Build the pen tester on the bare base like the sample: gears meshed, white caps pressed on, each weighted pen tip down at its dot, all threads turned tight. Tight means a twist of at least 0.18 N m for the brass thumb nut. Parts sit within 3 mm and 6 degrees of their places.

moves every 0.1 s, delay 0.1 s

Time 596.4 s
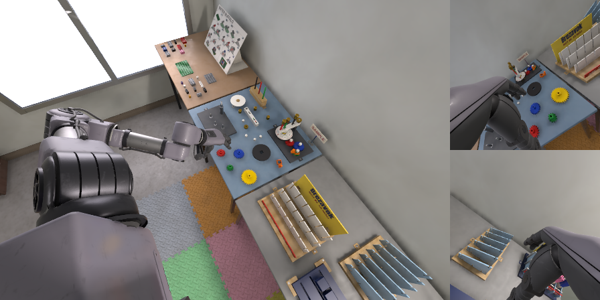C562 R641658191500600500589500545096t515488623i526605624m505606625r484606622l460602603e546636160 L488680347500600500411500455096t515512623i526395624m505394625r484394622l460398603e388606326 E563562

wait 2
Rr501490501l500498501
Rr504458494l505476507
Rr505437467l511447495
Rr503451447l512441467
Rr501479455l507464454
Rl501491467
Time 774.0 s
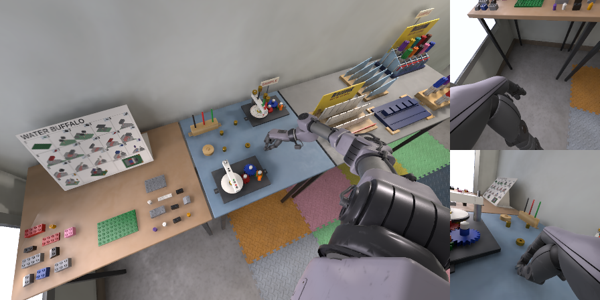C560 R556708374462590481417475550000t514538624i520548625m505545562r488543556l472540551e606618315 L478700163554584503579451463096t515512623i526395624m505394625r484394622l460398603e525611102 E447560

Rt501504499i500499500
R500501500t500499500i500501500
hold
Rt500499500i500501500
Ri500502501
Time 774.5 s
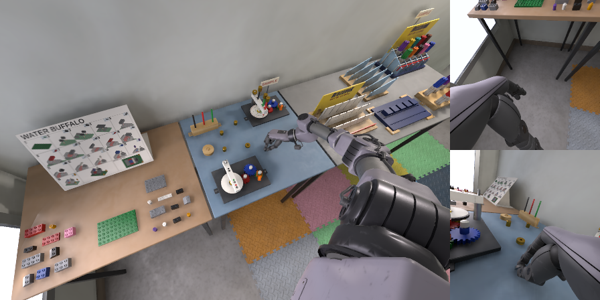C560 R556709374461590481417475550000t514535625i520548625m505545562r488543556l472540551e605619315 L478700163554584503579451463096t515512623i526395624m505394625r484394622l460398603e525611102 E447560

Rt501498500i501505502
Rt501494500i501512502m500499503r500499503l500499502
Rt501489499i501515500m500499506r500498506l501498505
Rt501485499i501513499m500500507r500497507l501498505
Rt501482499i501510500m500500506r500498506l500499505
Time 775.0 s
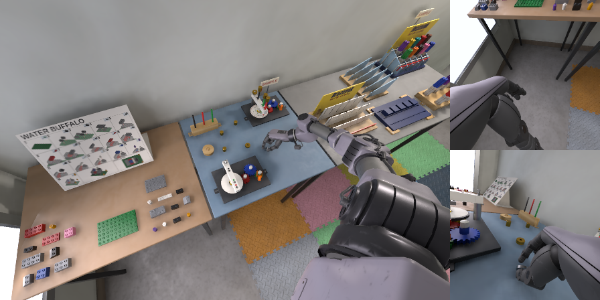C560 R556709374461590481417475550011t515528624i522563626m505544568r489541561l473538555e605619315 L478700163554584503579451463096t515512623i526395624m505394625r484394622l460398603e525611102 E447560

Rt501483499i501507500m500500505r500499504l500500504
Rt500485499m500499504
Rr500500502
Rt498492501
Rt497496501
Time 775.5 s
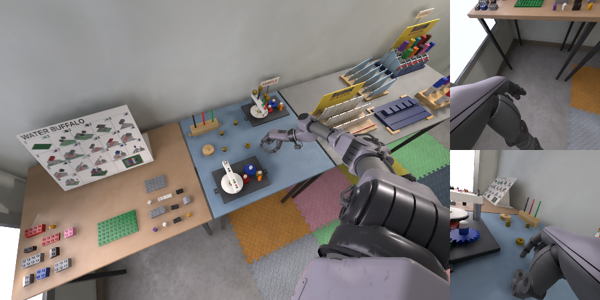C560 R556708375462590481417475550027t517514622i523570626m505543574r489540566l473538559e605618315 L478700163554584503579451463096t515512623i526395624m505394625r484394622l460398603e525611102 E447560

Rt497497502
Rt496497502
hold
Rt495497501
Rt495497501
hold
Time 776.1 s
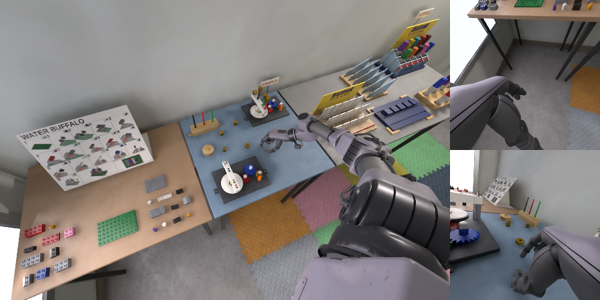C560 R556708375462590480417476550025t517517625i523570626m505543574r489540566l473538559e606618315 L478700163554584503579451463096t515512623i526395624m505394625r484394622l460398603e525611102 E447560

Rt494498501
Rt494498500
Rt493498500
hold
Rt493498499
R501503500
R502503501t493499499
R502502502t493498500
R502501502
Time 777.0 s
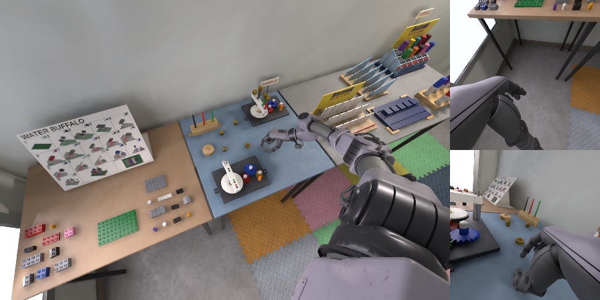C560 R557708375462590480417476551023t514519624i523570626m505543574r489540566l473538559e606618315 L478700163554584503579451463096t515512623i526395624m505394625r484394622l460398603e525611102 E447560

R503501502
R503501502t496497500
R503500502t497496500
R502500501t498496500
R502500502t499496500
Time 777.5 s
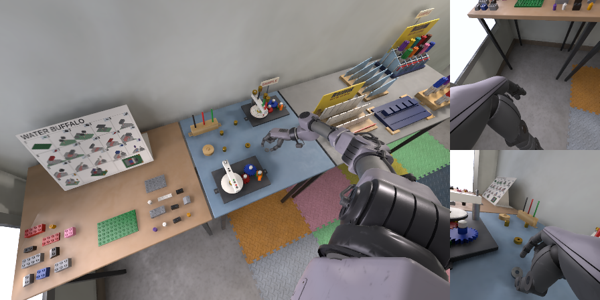C560 R558708376462590481417476550023t511519624i523570626m505543574r489540566l473538559e605618316 L478700163554584503579451463096t515512623i526395624m505394625r484394622l460398603e525611102 E447560

R502500502t501497501
R503499502
R503498501t502498500
R502489501t502499500
R500480501t502503500
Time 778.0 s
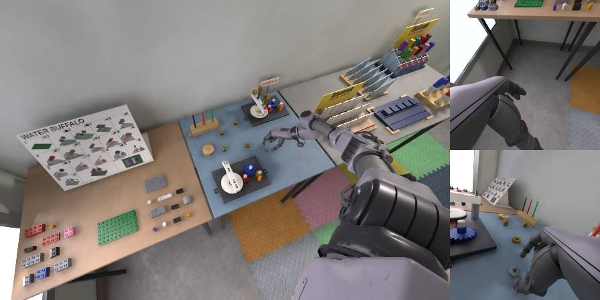C560 R559706377462590481417475550026t513516625i523570626m505543574r489540566l473538559e606616316 L478700163554584503579451463096t515512623i526395624m505394625r484394622l460398603e525611102 E447560

R500475501t502504500
R500478500t501504500
R499486499t501504500
hold
Rt500503500
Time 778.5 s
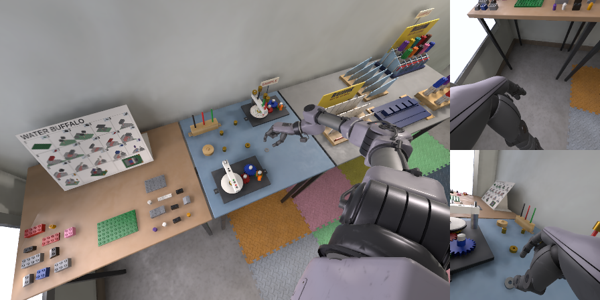C560 R559697377462590481417476550020t515521625i523570626m505543574r489540566l473538559e612607318 L478700163554584503579451463096t515512623i526395624m505394625r484394622l460398603e525611102 E447560

hold
R500499500
R501490500
R500483500
R501486501
hold
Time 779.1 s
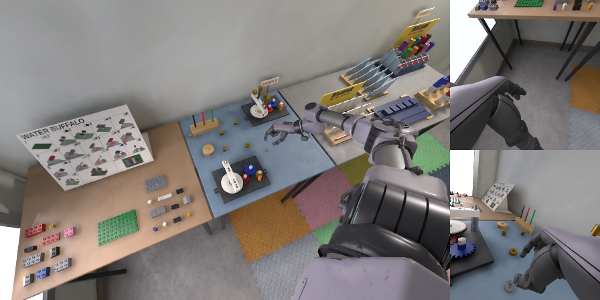C560 R559693377462590481417475550019t515523625i523570626m505543574r489540566l473538559e615601320 L478700163554584503579451463096t515512623i526395624m505394625r484394622l460398603e525611102 E447560

hold
R500500499
hold
hold
hold
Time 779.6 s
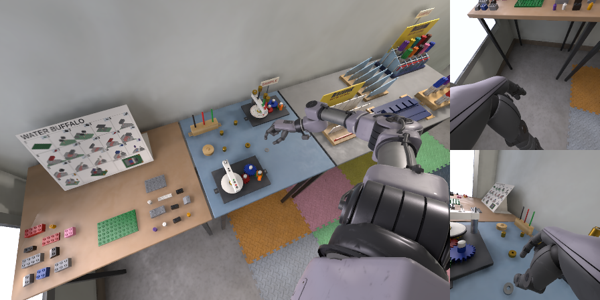C560 R559692377462590481417475550019t515523625i523570626m505543574r489540566l473538559e615601320 L478700163554584503579451463096t515512623i526395624m505394625r484394622l460398603e525611102 E447560

Rt500496500i501505501
Rt500486501i502517502
Rt500474501i503527501
Rt500472498i502525498
Rt501479497i502517497
hold
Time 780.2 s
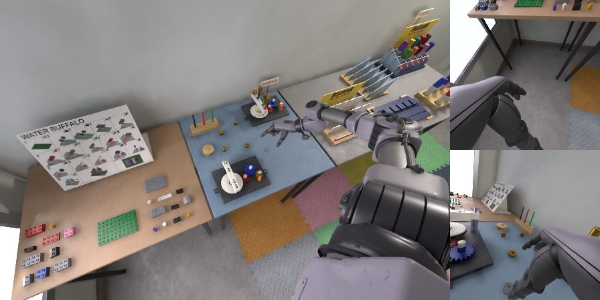C560 R559692377462590481417475550062t515494625i525599627m505543574r489540566l473538559e615601320 L478700163554584503579451463096t515512623i526395624m505394625r484394622l460398603e525611102 E447560

Rt500496499
hold
R499500500t500502500i500499500
R498501499502498497500t500506501i500495500
R498502498503496494500t499509501i499493500
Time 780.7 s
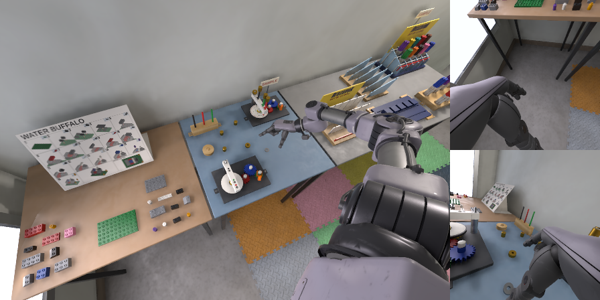C560 R559693377463591481416476549065t516491624i525598627m505543574r489540566l473538559e615601320 L478700163554584503579451463096t515512623i526395624m505394625r484394622l460398603e525611102 E447560

R498507498505494491500t499510501i499493499
R497512497506493488500t500510499
R496515497507493487500t501510494i500495496
R496515497508492487500t501510490i500493493
R497514498509492488500t500510487i499491489
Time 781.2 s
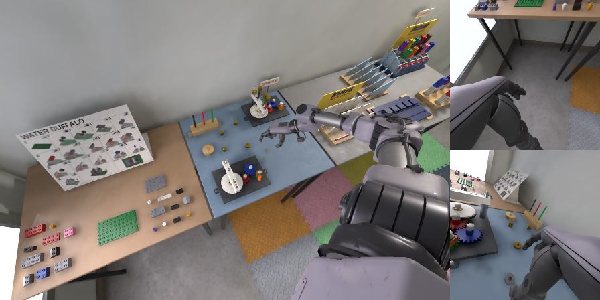C560 R559699376483598488408489537042t516508619i524586622m505543574r489540566l473538559e615602319 L478700163554584503579451463096t515512623i526395624m505394625r484394622l460398603e525611102 E447560

R497514498509492488500t500510489i500491487
R498512498508493489500t500510494i500491491
R498510498507495492500t500504498i499491496
R499505500504497495500t500503499i500496499
R500503500t500502500
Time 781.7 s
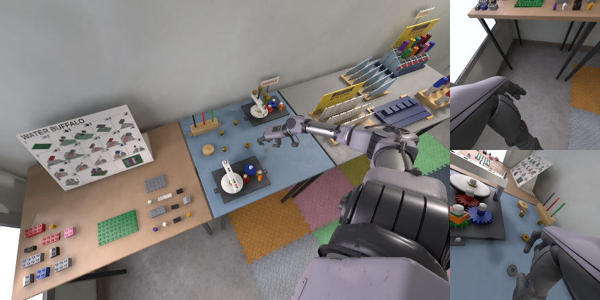C560 R558704375500600500403500526023t516520608i523572610m505543574r489540566l473538559e615608315 L478700163554584503579451463096t515512623i526395624m505394625r484394622l460398603e525611102 E447560

Rt500504499i500498499r500500499
Rt499500500i500499500r500501500
R501502499t500499500
R501512498t500502500i500497500m500500499r500500499l500500499
R501522497501500500500t500499500i500500501m500501500r500499500l500500501
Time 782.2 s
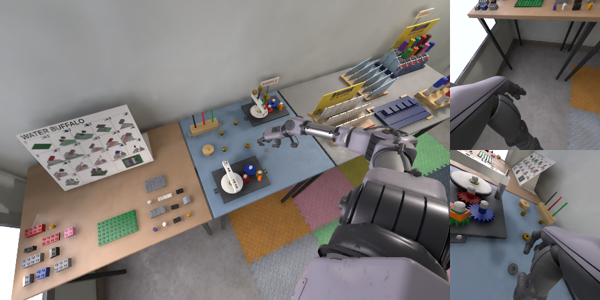C560 R558706375500600500403500526020t516522608i523571609m505543574r489540566l473538559e614610314 L478700163554584503579451463096t515512623i526395624m505394625r484394622l460398603e525611102 E447560

R500525497t500503500i500497500r500500499l500499500
R500520499t500500501i500501500m500500501r500500501l500500501
R500512501500500500500
Rt500499500
hold
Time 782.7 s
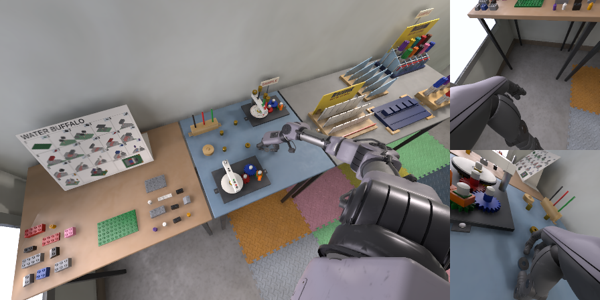C560 R558714374500600500403500526019t516523608i523570609m505543574r489540566l473538560e610619311 L478700163554584503579451463096t515512623i526395624m505394625r484394622l460398603e525611102 E447560

hold
Rt500501500i500499500
Rt500505500i500496500
hold
Ri500496500
Ri500496500
Ri500496500
Rt500501500i500496500
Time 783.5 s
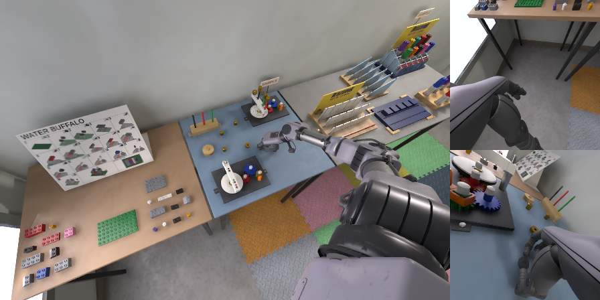C560 R558714374500600500403500526011t516528608i522564609m505543574r489540566l473538560e610619311 L478700163554584503579451463096t515512623i526395624m505394625r484394622l460398603e525611102 E447560

Rt500503500i500496500
Rt500501500i500498500
Rm500500499r500500499l500500499
Rt500503498i500497498m500500497r500500497l500500497
Rt500503499
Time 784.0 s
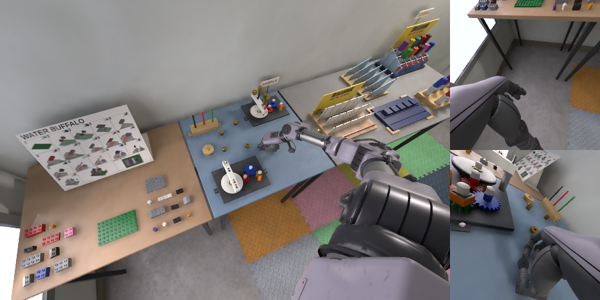C560 R558714374500600500403500526010t516528608i522562609m505543574r489540566l473538559e610619311 L478700163554584503579451463096t515512623i526395624m505394625r484394622l460398603e525611102 E447560

Rt500505499i499496499m500500497r500500497l500500497
R500497500m500500497r500500497l500500498
R500493500t501504499m500500497r500500497l500500498
R500491500t501504499i500496498m500500497r500500497l500500498
R499491499i500495498m500500497r500501497l500500498
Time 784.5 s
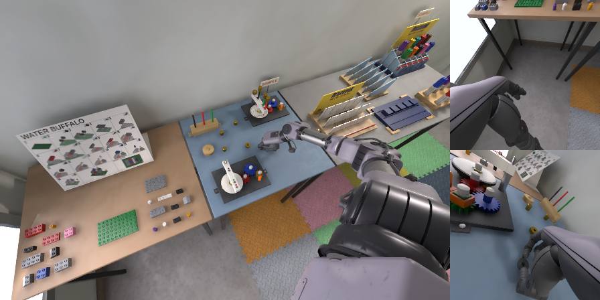C560 R558712374500600500403500526008t515529608i522561610m505544569r489540561l473538555e612616311 L478700163554584503579451463096t515512623i526395624m505394625r484394622l460398603e525611102 E447560

R491488495500503500500
R481484489500507500500t501505498m500501497l500501499
R469479482500512500500r500501499l500501499
R461475478500515500500
R457474476499516501500
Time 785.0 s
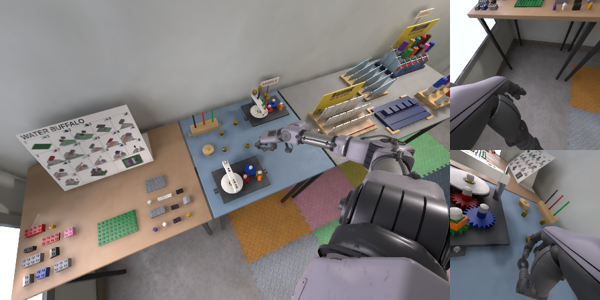C560 R550704369501600500407501537009t515529608i522561610m505545564r488542558l473539553e617613308 L478700163554584503579451463096t515512623i526395624m505394625r484394622l460398603e525611102 E447560

R456473476500517501500
R456474477500517501500
R457475477500517501500
R456476477500517500500
R456476477501518500500
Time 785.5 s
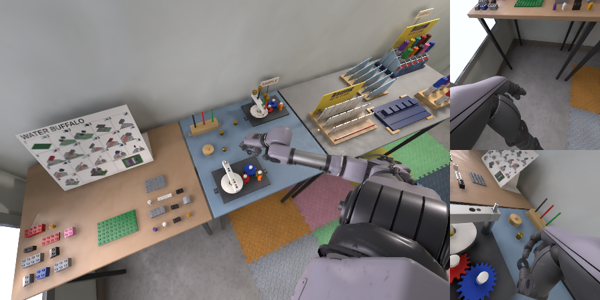C560 R528691357500600500421500562009t515529608i522561610m505545564r488542558l473539553e612629295 L478700163554584503579451463096t515512623i526395624m505394625r484394622l460398603e525611102 E447560

R455478476500517500500
R457481476500516500500
R461486479500514500500
R467491482500512500500
R481497490
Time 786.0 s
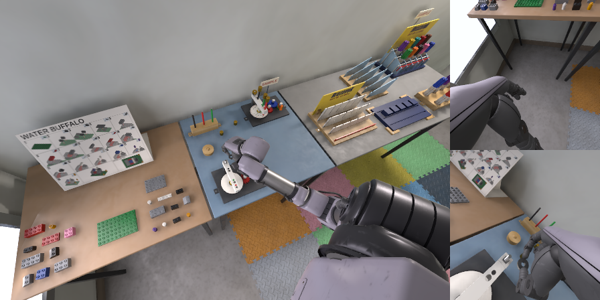C560 R506681345499600500442499582009t515529608i522561610m505545564r488542558l473539553e580651273 L478700163553584503579451463096t515512623i526395624m505394625r484394622l460398603e525611102 E447560

R493499496500502499500
hold
hold
hold
hold
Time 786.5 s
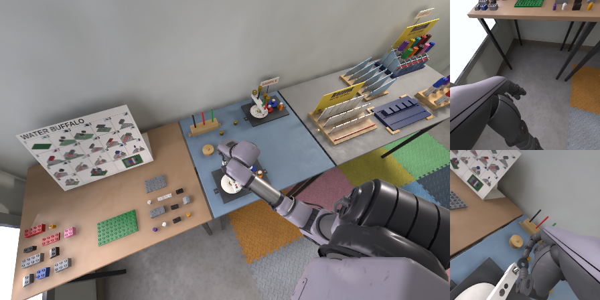C560 R503681343500600500445500584009t515529608i522561610m505545564r488542558l473539553e576652271 L478700163554584503579451463096t515512623i526395624m505394625r484394622l460398603e525611102 E447560

R503502502496500505500
R504504502493500509500
R504505502494500507500
R501505500
hold
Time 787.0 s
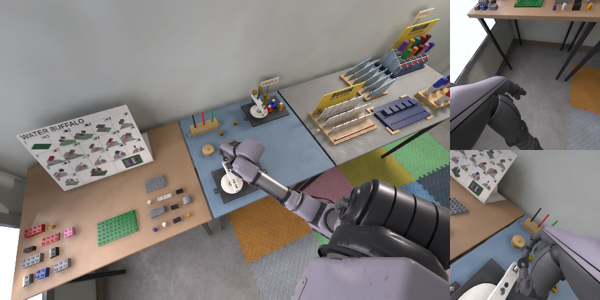C560 R504682344492599493445502584009t515529608i522561610m505545564r488542558l473539553e584650276 L478700163554584503579451463096t515512623i526395624m505394625r484394622l460398603e525611102 E447560

hold
hold
R501502500
R500503500
R500504500
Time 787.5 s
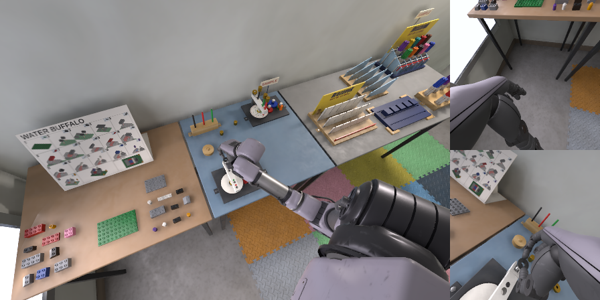C560 R504683343492599493445501584009t515529608i522561610m505545564r488542558l473539553e584650275 L478700163554584503579451463096t515512623i526395624m505394625r484394622l460398603e525611102 E447560

R500503500
hold
R500501500
hold
hold
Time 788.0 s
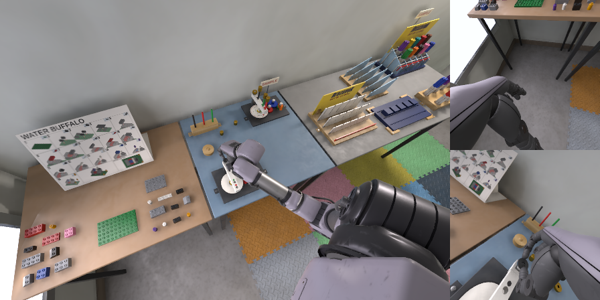C560 R504685343492599493445501584009t515529608i522561610m505545564r488542558l473539553e584650275 L478700163554584503579451463096t515512623i526395624m505394625r484394622l460398603e525611102 E447560

R500501500
R500503500t502504499i500495497l500501499
R500505500
R500506500
R500507500
R500507500i500497498
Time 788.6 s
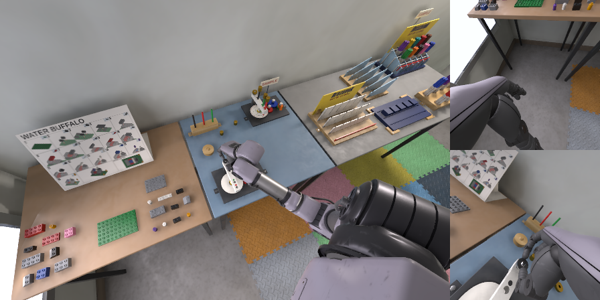C560 R504687343492599493445501584009t516529609i522560609m505545564r488542558l472540552e583650274 L478700163554584503579451463096t515512623i526395624m505394625r484394622l460398603e525611102 E447560

Rt500501500i500499500
R500501500500501500500t500499500i500501500
hold
R500500500500500500500t500498500i500502500
Rt500496499i501505500m500499504r500499503l500499503
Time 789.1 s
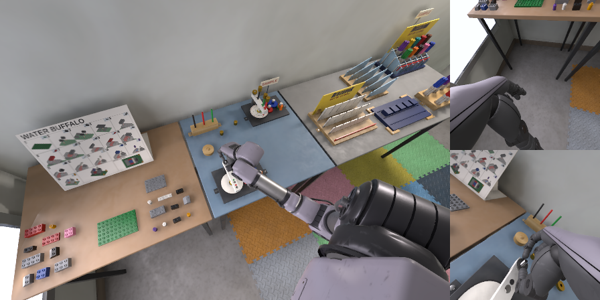C560 R504688343492599493446501584010t516528609i522561609m505545564r488542558l472540552e583651274 L478700163554584503579451463096t515512623i526395624m505394625r484394622l460398603e525611102 E447560

Rt500495500i501507500m500499507r500499505l500498505
Rt499497500m500499507r500499506l500498505
Rm500500505r500499505l500499504
Rm500500503l500500503
Rr500500502
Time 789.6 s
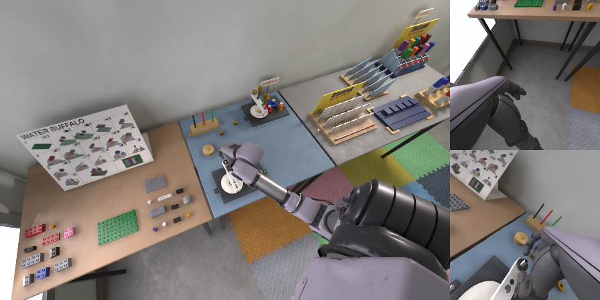C560 R504688343492599493445501584017t515524609i523569609m505543573r489540565l473537558e583650274 L478700163554584503579451463096t515512623i526395624m505394625r484394622l460398603e525611102 E447560

R500498500m500500501
R500490500
R500483500
R500486500
hold
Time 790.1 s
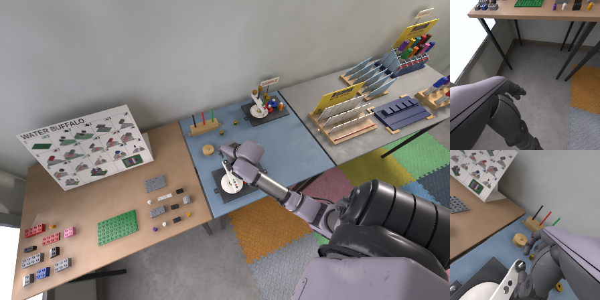C560 R504684343492599493445501584018t515523609i523569609m505543574r489540566l473538559e584650275 L478700163554584503579451463096t515512623i526395624m505394625r484394622l460398603e525611102 E447560

R500499500
hold
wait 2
Rt500500501i500502502m500500501
Rt500495507i501509510m500501512
Rt500482515i502522516m500513534
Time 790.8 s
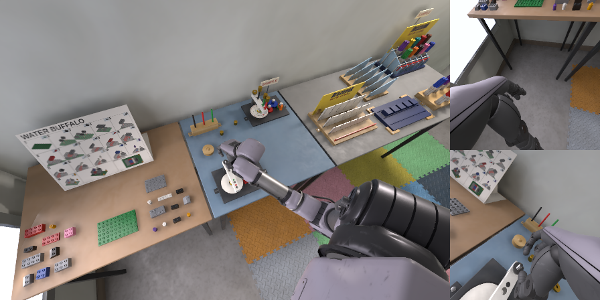C560 R504683343492599493445501584019t515523610i523570611m505543575r489540566l473538559e584650276 L478700163554584503579451463096t515512623i526395624m505394625r484394622l460398603e525611102 E447560

Rt500473514i502528512m500544547
Rt500472506i502523504m500557536
Rm500545515
Rt500492498i501505499m500524501
hold
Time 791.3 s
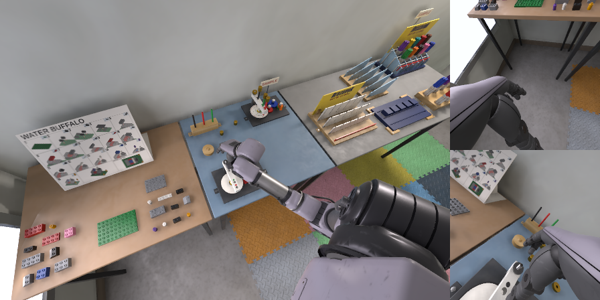C560 R504683343492599493445501584096t515490624i526604625m505600626r489540566l473538559e584650275 L478700163554584503579451463096t515512623i526395624m505394625r484394622l460398603e525611102 E447560

hold
R505499506500499500500t500503501i500496501m500496500
R510498513501498500500t500507501i499493501m500492500
R514499517501497499500t500510501i499491500m500490500
R514502517501497499500t500511500i500494499m500490500
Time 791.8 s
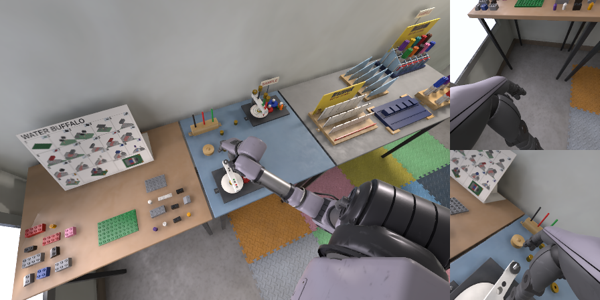C560 R507682347492599494444501583089t515494624i525596627m505600626r489540566l473538559e589647282 L478700163554584503579451463096t515512623i526395624m505394625r484394622l460398603e525611102 E447560

R513505516501498499500t500510500m500489500
R513507516502498500500t500510500i500496499m500489500
R513507516502497500500t500510500i499493500m500489500
R514508516502497499500t500511500i499491500m500490500
R513508517502497499500t500511500i499490500m500489500
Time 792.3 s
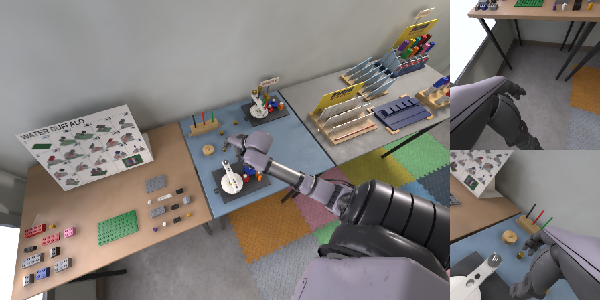C560 R514685355494600496440500580060t515510624i524587626m505582626r489540566l473538559e598640290 L478700163554584503579451463096t515512623i526395624m505394625r484394622l460398603e525611102 E447560

R513508516502497499500t500509500i499490500m500495500
R513508516501497500500t500502500i500496500m500495500
R513509516501498500500t500502500i500495500m500498500
R512509515502498499500m500498499
R512510515502497499500t501510498i499493499m500495498r500500498l500500499
